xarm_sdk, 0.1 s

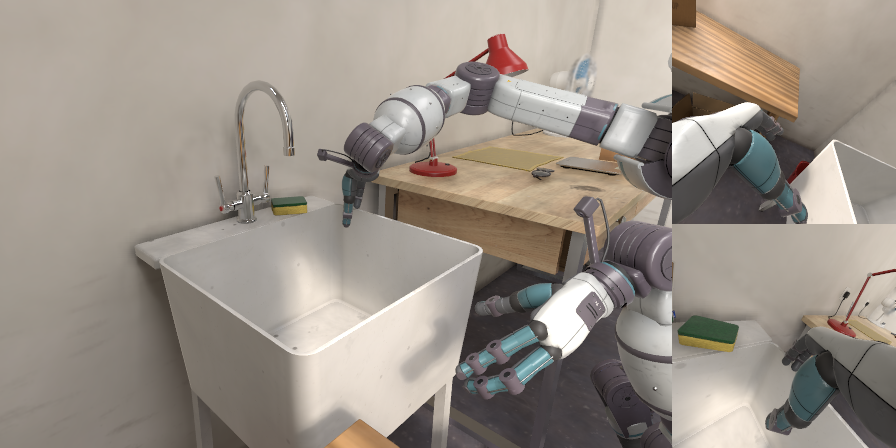R 854 -279 889, 14 -17 -97, -16 -98 15, 87, tips 21 4 153, 30 111 155, 6 111 155. L 689 304 897, 72 -40 -56, -40 -91 13, 119, tips 21 13 152, 30 -130 154, 6 -130 154. Camera 891 826 1267, 0 -94 -35, -100 0 0
right.set_servo_cartesian([853.8, -279.5, 888.7, 171.4, -9.7, -7.6])
right.set_gripper_position(620)
right.move_thumb(20.9, 4.0, 153.5)
right.move_index(30.2, 111.2, 154.8)
right.move_middle(5.7, 111.0, 154.6)
left.set_servo_cartesian([689.0, 304.0, 897.1, 166.5, -54.7, -12.7])
left.set_gripper_position(850)
left.move_thumb(21.4, 13.5, 151.9)
left.move_index(29.9, -129.6, 153.6)
left.move_middle(5.8, -130.1, 154.5)

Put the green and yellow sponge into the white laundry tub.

right.set_servo_cartesian([877.8, -300.6, 910.9, 173.0, -13.5, -10.5])
right.move_thumb(21.0, 4.2, 153.5)
right.move_index(30.2, 111.4, 154.8)
right.move_middle(5.7, 111.2, 154.7)
left.set_servo_cartesian([689.0, 303.9, 897.3, 166.5, -54.7, -12.7])
left.move_thumb(21.3, 13.5, 151.9)
